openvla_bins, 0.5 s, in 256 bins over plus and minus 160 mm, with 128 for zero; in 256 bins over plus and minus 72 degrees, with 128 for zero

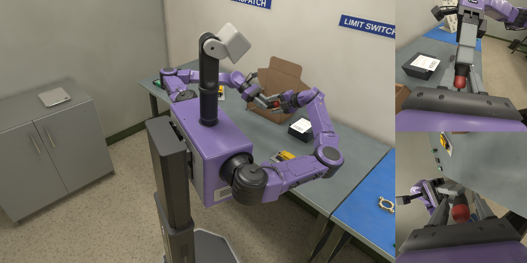R 350 -125 1287, -63 8 77, 41 88 25, 58. L 334 -127 1306, 70 65 -29, -67 47 -57, 31. Base. Camera 942, -2 -78 -62

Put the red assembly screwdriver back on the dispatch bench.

137 126 116 128 128 128 159 128 128 128 128 128 128 0 128 128 128
